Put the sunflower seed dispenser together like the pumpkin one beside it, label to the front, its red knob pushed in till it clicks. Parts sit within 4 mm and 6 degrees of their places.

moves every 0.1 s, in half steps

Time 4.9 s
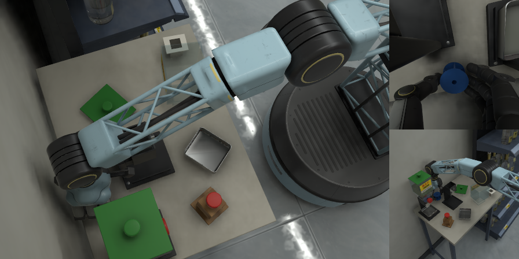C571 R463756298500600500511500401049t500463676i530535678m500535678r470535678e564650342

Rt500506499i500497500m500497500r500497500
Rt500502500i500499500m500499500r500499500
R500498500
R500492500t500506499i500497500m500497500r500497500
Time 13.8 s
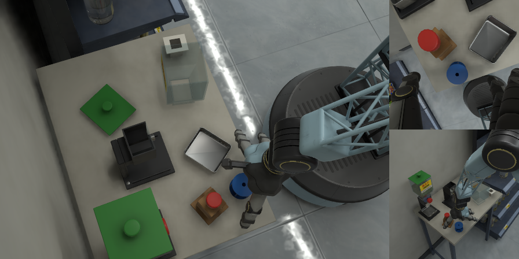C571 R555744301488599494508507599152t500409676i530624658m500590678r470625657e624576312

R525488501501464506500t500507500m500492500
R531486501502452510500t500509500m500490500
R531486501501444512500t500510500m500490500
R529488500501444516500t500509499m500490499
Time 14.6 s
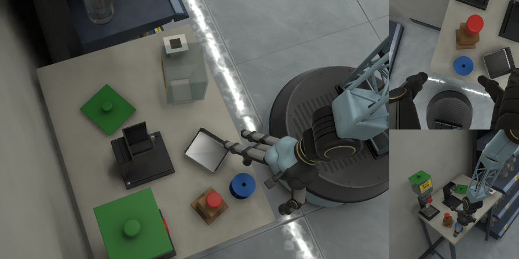C571 R566740301474595485437495577115t500427676i530624658m500565678r470625657e616565336

R528502498514430534500t500508500m500488500
R528506498518430535500t500509500m500488500
R526508498523432532500t500509500m500489500e512508469
R524510499527436531500t500509500m500489500e522512452
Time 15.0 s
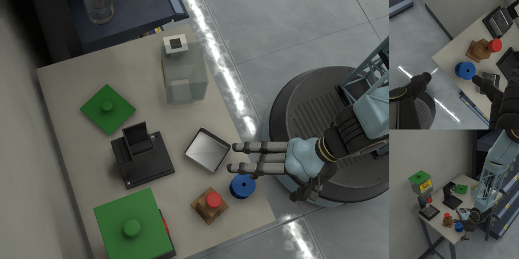C571 R572741300461590480411468532092t500436676i530624658m500551678r470625657e616566334

R518510500531442530500t500509500m500489500e530516440
R516512499535446529500t500509500m500488500e525518445
R516512500537448527500t500509500m500488500e515520456
R513514501538450524500t500509500m500488500e511522459
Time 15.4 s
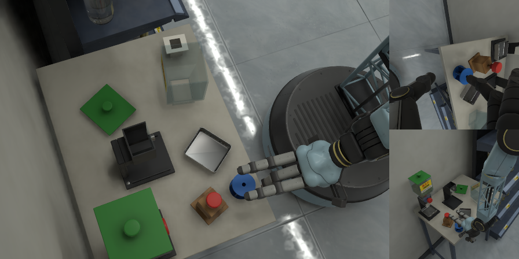C571 R575743300450585482417447482069t500445676i530624658m500537678r470625657e620570323

R510514498542452524500t500510500m500488500e510524461
R510516498544456521500t500511500m500488500e520524453
R506516501543458517500t500512500m500488500e541526436
R504514499543460517500t500512500m500495500e559526426
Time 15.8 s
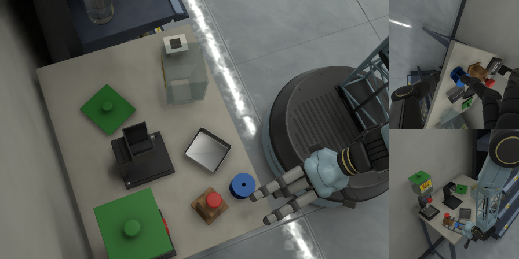C571 R577746300443581489439449440043t500457676i530624658m500523678r470625657e625575313

R502516498547460516500t500512500m500495500
R498518498550458514500t500512500m500496500
R494518499550460512500t500512500
R488518501548462512500t500512500
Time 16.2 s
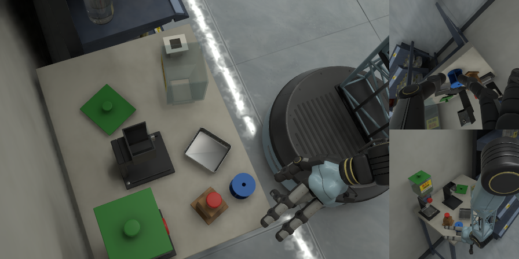C571 R576750300436577498468471410024t500471676i530624658m500518678r470625657e640582296

R484518501541466509500t500503499m500497499
R484516501532472505500t500505498i500499501m500492497r500498502
R486510503521482502500t500503500i500501499m500501500r500499500
R494504501508492500500t500502500m500499500
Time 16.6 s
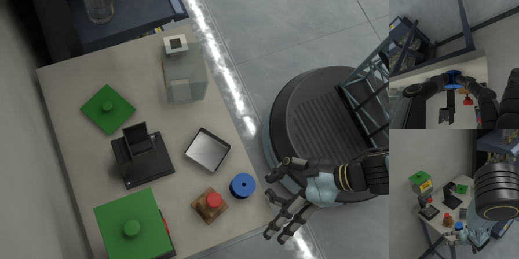C571 R573753301433574503489494401012t500477675i530623658m500513677r470623658e649590287

R498500500t500505498i500499501m500495498r500499501
Rt500501500i500501499m500502501r500504496
Rm500502501
R492502500t500503499i500500499m500497499r500502498
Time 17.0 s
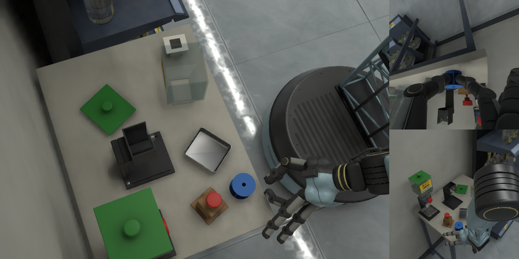C571 R572753301433574503490494401011t500479675i530623659m500514677r470621661e649590287

R473506500500502500500t500501501i500502498m500503501r500505496
R459510501500504500500i500504496
R458514503t500500501i500503497
R464516504t500502500i500504497m500497500r500503497
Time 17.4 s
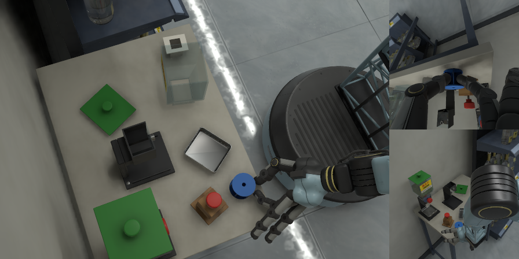C571 R565755301433574504488494401012t500480676i530621660m500516678r470623659e644593287

R474514504500500500500t500505500m500495500
R484508501t500505500m500495500
R494504501t500505500m500495500
Rt500505500m500495500
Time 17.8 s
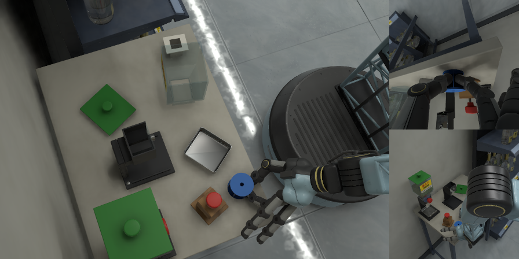C571 R561757301433574504488495401003t500485676i530624657m500511678r470622660e641596286

Rt500505500r500503497
Rt500504498m500494497
R500500500t500515492i500495504m500475486r500500499
R500496500t500525485i500493506m500460474r500497503
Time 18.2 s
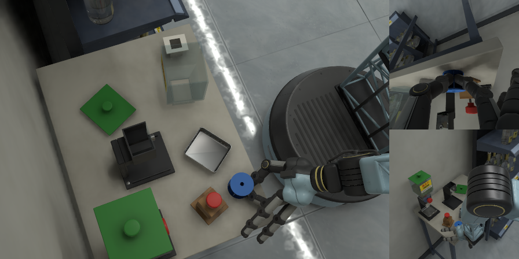C571 R561757301433574504488495401000t500488675i530623658m500508678r470620661e641596286

R500488500t500529483i500493506m500456469r500494505
R500478500i500492506r500494505
R500470500i500492506r500493505
R500470500i500492506r500494504
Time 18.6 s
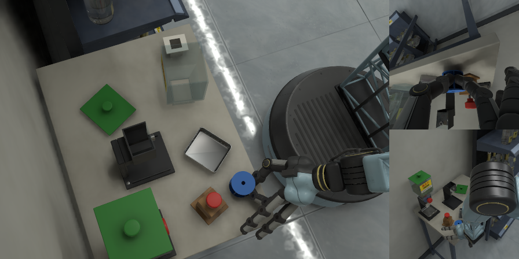C571 R561753301433574504488494401000t500489675i530614666m500508677r470613667e643592288

R500482500i500492505r500495503
Ri500492505r500495503
Ri500493504r500494503
Ri500493504r500494503
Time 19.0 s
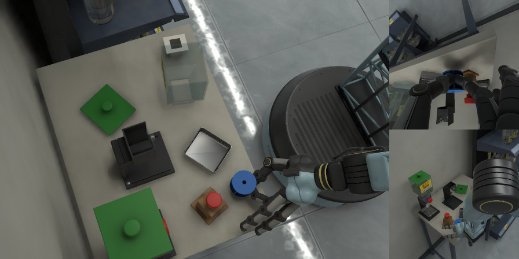C571 R561751301433574504488494401000t500489675i530605672m500508677r470606671e644590289

R497490503496506501500r500494503
R491468506486516501500i500496502r500494503
R482444510474528502500
R470424515464538504500i500497501r500495502
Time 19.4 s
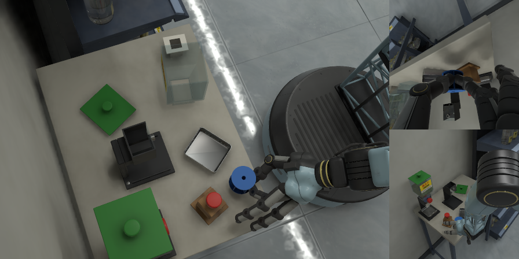C571 R559745302433574504477484404000t500489675i530599675m500508677r470598675e643584294

R461416517456544504500e468420587
R453414519450548505500i500497501r500497501e460422599
R445418522444550506500e461432601
R445422522442550507500e463442600
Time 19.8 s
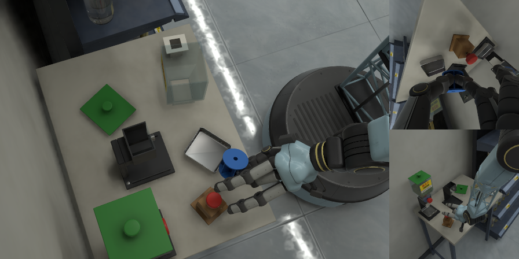C571 R549727306431572501447451431000t500489675i530596676m500508677r470594676e636567314

R444424523440548507500e464448598
R442430523438548507500e465458594
R441438521438546505500
R439442520439544503500
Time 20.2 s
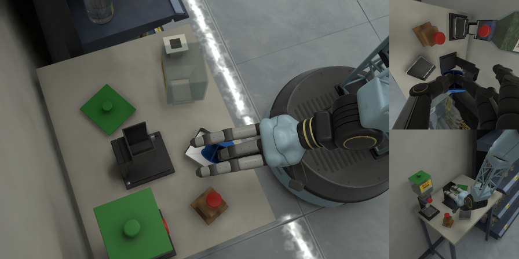C571 R537711311427568495434427482000t500489675i530595676m500508677r470594676e628558335

R439446520439542503500
R438450518441540503500
R438456518443538500500
R438460518443536500500
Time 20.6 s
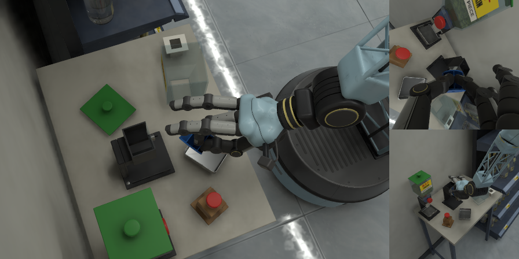C571 R523701314424564490437431536000t500489675i530595676m500508677r470594676e623554350

R434464516440536499500
R432470517440536499500
R430478517442532498500
R430482515444530498500
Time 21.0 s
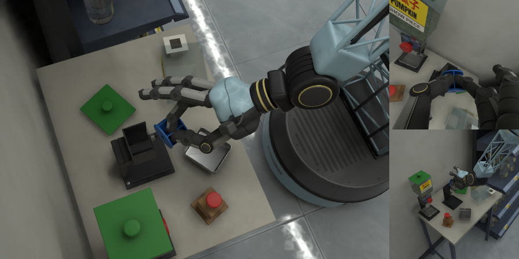C571 R509694318421559484452457577000t500489675i530595676m500508677r470594676e615555363

R428490516446530495500
R431500513448528495500
R445512510456522497500
R462520506469514501500
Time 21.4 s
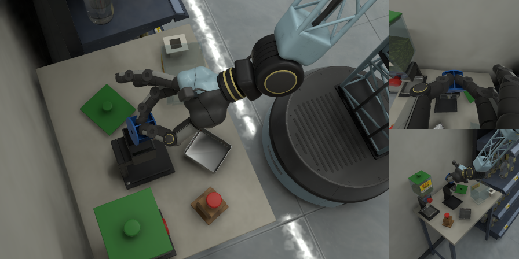C571 R494694321419555480470491595000t500489675i530595676m500508677r470594676e604561375

R482516500484506501500
R494506499
hold
R502498502500500500500
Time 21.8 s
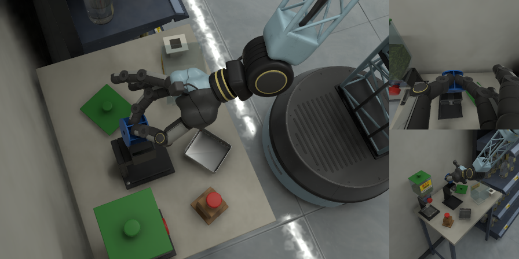C571 R492696321418553478473498596000t500489675i530595676m500508677r470594676e600564378

R500500500
R502506500
R504512499
R506516499498500500500
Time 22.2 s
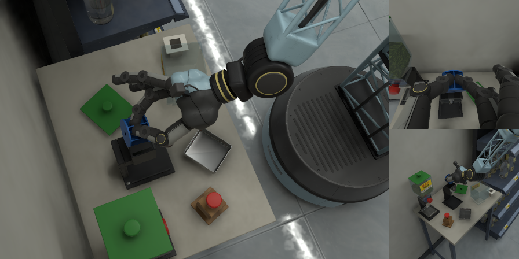C571 R492697321418553478473498596000t500489675i530595676m500508677r470594676e599564378

R506516501
R506516501498498500500
R506516499
R504514501
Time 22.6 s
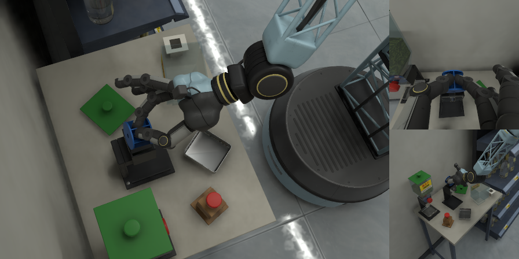C571 R493701321418552477472499596000t500489675i530595676m500508677r470594676e596567379

R502512500
R507510503
R511510504
R509508504
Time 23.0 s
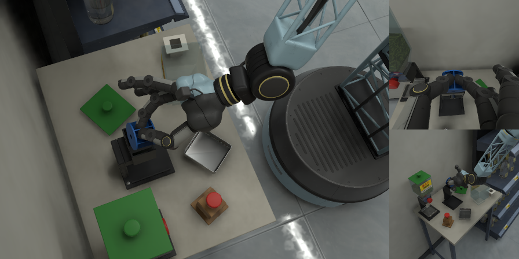C571 R495703321418552477472499596000t500489675i530595676m500508677r470594676e595568379

R500510502502500498500
R494514499504500491500
R491516496505500485500
R490516494506500482500
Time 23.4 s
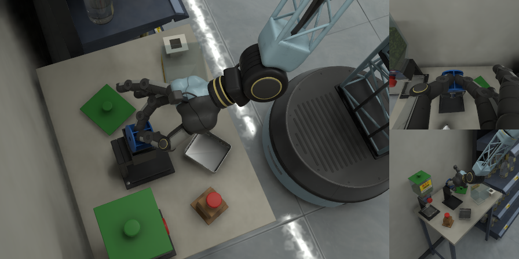C571 R493706321422559478472499596000t500489675i530595676m500508677r470594676e595568378

R489516496507500484500
R491520496505500487500
R493524497506500489500
R497526497504500491500
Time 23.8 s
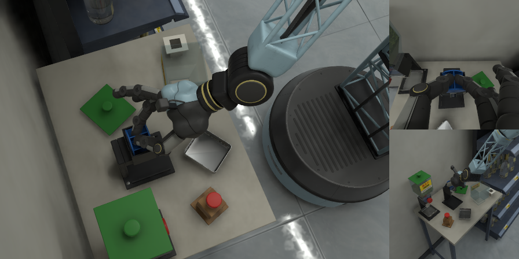C571 R492712320428567481472497596000t500489675i530595676m500508677r470594676e595569372

R498522498
R500518500
R500514502
hold
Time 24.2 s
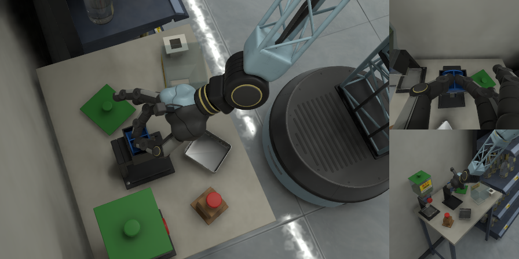C571 R492715320429568481472497596000t500489675i530595676m500508677r470594676e592571371

R500502500
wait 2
R500500500t500517491m500471484
Rt500503499m500494498
R500498500t500499500m500500501
R500496500m500501500
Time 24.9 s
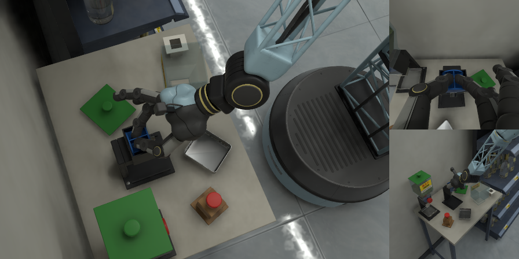C571 R492715320429568481472497596000t500487675i530595676m500509678r470594676e593571371

R502492500t500500499
R504488501t500500499m500500499
R505486503t500497499m500503499
R503488503t500493500i500513493m500507499r500514493
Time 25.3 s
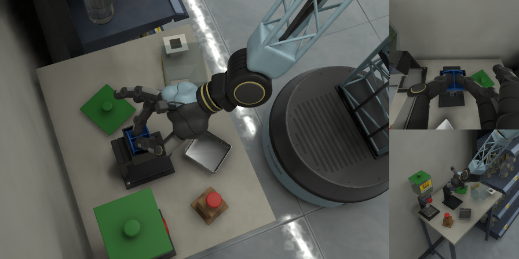C571 R492712320429568481472497596003t500486674i530596676m500512677r470595676e594570371

R502492502t500493501i500517491m500507500r500517491
R502496500t500496501i500517490m500504501r500517490
Rt500499501i500516489r500516489
Ri500513490r500514490
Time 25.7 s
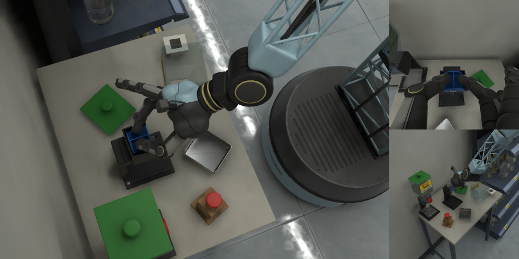C571 R493712320429568481472497596013t500481676i530618663m500517678r470617663e595569371

R500496500r500510492
R507478503i500504496
R516460507504496501500i500502498r500502498
R531456520518482498500i500503498r500504496
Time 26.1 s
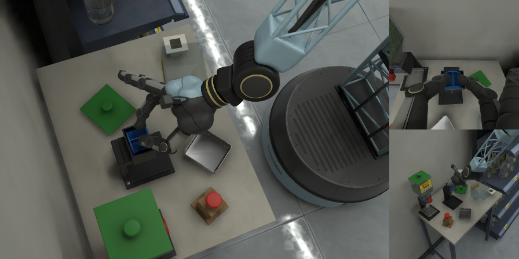C571 R495706321429568481469494595013t500481676i530622660m500517678r470621660e599565371

R539466528532468495500t500498500i500504496m500502500
R535482527533470491500t500495500i500502498m500505500
R523496520527478490500t500491500i500501499m500509500
R515502513522484489500t500489500m500511500
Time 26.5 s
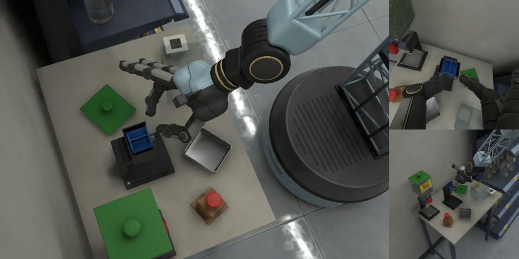C571 R502703327437576483450477584025t500475676i530625657m500523678r470622660e609558367

R514504515522486489500t500488500m500512500
R515502513522486489500t500488500m500511500
R513502513522486489500t500488500m500511500
R511502514522486489500t500488500m500511500
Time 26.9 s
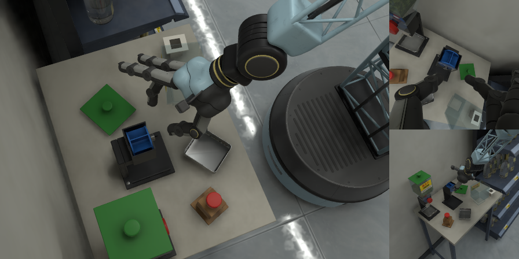C571 R505703330445583489439469573052t500461676i530625657m500537678r470622660e615557355

R513504513522486489500t500488500m500512500
R513504513520486489500t500488500m500512500
R514506515524484489500t500487500m500512500e514512452
R517512523537478482500t500487500m500512500e515520435
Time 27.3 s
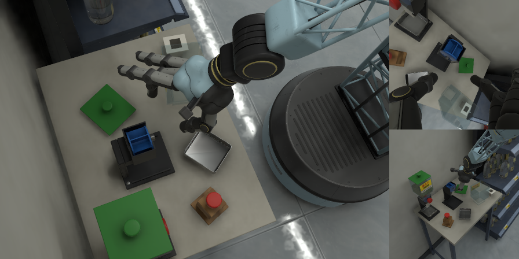C571 R508705334454589498427464558080t500448676i530625657m500551678r470622660e619558344

R521514528546472476500t500487500m500512500e514530421
R521514530552470474500t500488500m500511500e510538416
R519516533554468474500t500488500m500511500e505544419
R519520533553470472500t500491500m500508500e497552423
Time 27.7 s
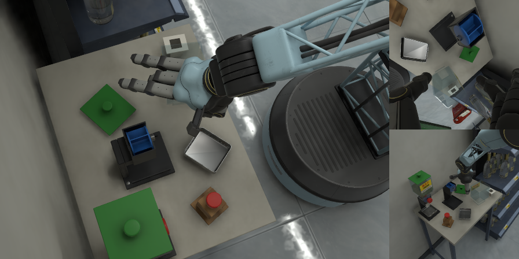C571 R513707342469592523410464525108t500434676i530625657m500565679r470622660e621565329

R517522533551472470500e492556426
R516524535550472468500
R516526535548474469500
R514528534543478470500
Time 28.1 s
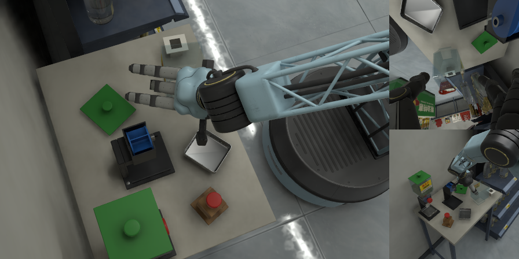C571 R517712350482585550402482495114t500430676i530625657m500568679r470622660e618577315

R509526531535482472500
R504522526525486476500
R502520520519490482500
R502512510
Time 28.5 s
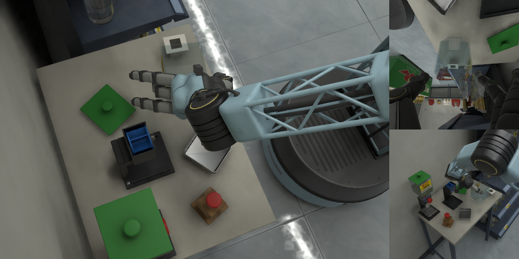C571 R518716355490577563401500484114t500430676i530625657m500568679r470622660e613587310

hold
R500500502500500500500
hold
R499504504
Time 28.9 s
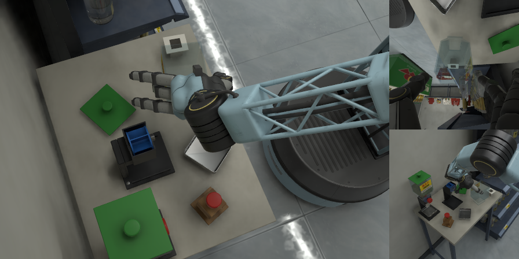C571 R518716355490577563401500484114t500430676i530625657m500568679r470622660e613588309

R496514519
R492526537
R489534543500502500500
R491534543
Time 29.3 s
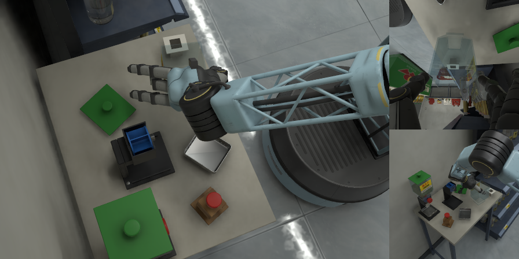C571 R516722363491577564401500485114t500430676i530625657m500568679r470622660e609590310

R494534536
R494532530t500504500m500499500r500503497
R497526523t500507500m500496500
R500520516t500510500m500492500
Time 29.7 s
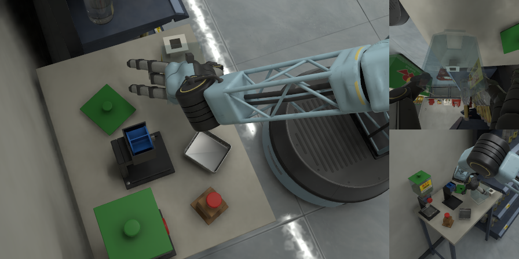C571 R515728369491577564401500485108t500434676i530625657m500565678r470621660e604595311

R500510508t500509500m500490500
Rt500499500m500497500r500503497
Rt500505500i500495504m500487500r500501499
Rt500515500i500493506m500473498r500498502
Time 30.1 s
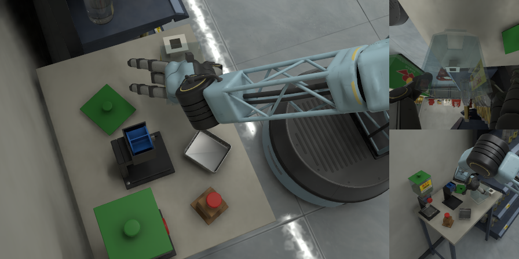C571 R515729369491577563401500485096t500438676i530622659m500557679r470620662e603595311

Rt500523499i500492506m500465496r500494504
Ri500492506r500493505
Rt500529497i500492506m500461493r500492505
Ri500492505r500492505
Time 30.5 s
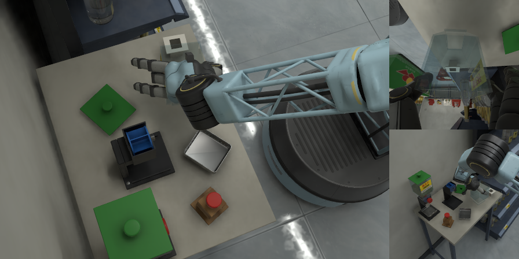C571 R515729369491577563401500485093t500440676i530612666m500557678r470611668e603595311

Rt500527497i500492505r500492505
R500498500t500525498i500492505m500462494r500492505
R500490500t500524498i500492505m500465494r500492505
R500480500t500522498i500492505m500467495r500493504
